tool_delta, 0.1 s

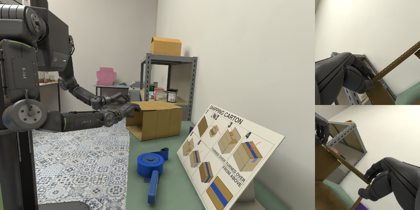R -110 233 898, 51 53 68, 31 -85 43, 24, tips 13 21 105, 17 58 105, 4 59 105, -10 59 102, -23 61 92. L -183 212 1120, 84 44 32, -41 90 -16, 0, tips 14 -29 104, 19 -41 105, 4 -42 104, -10 -36 101, -24 -40 92. Base. Camera 1165, 1 20 98, 100 -6 0

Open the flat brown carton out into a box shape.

R498529509493499502501t500499500i500501500m500499500r500500500l500500500 L500501500499500500499t502482493i497511494m499504498r500500500l500499500 B500500500
